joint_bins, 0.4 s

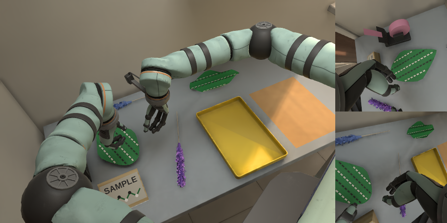R joints 84 33 -69 81 -128 101 -51, 535 -5 917, 7 66 -74, -9 -74 -67, 13, tips 13 27 105, 17 53 106, 3 52 105. L joints 104 38 -104 73 -88 76 -55, 581 63 930, 9 -65 -75, 11 -75 66, 14, tips 12 -26 104, 17 -53 106, 3 -53 105. Torso joints 240. Base. Camera 147 282 1569, 46 -44 -77, -76 -65 -8

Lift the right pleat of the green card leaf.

128 118 124 111 127 124 123 42 128 128 128 128 128 128 128 128 128 121 123 127 114 129 126 120 44 128 128 128 128 128 128 128 128 128 128 128 128 128
